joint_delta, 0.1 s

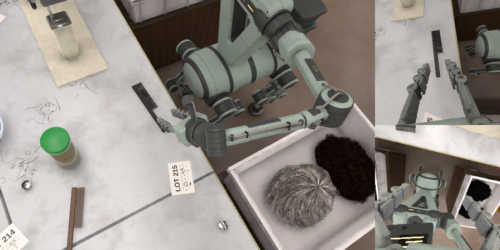R joints 164 13 -124 65 -23 115 -135, 401 -74 1126, 0 0 -100, 0 -100 0, 116. L joints -45 119 49 80 151 -79 -72, 575 293 852, 9 -68 -72, -99 -14 1, 38. Torso joints 122. Camera 803 621 1676, -29 -31 -90, -87 48 11

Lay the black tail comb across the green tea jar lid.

R500500500500500501500500 L457508506483518509450500
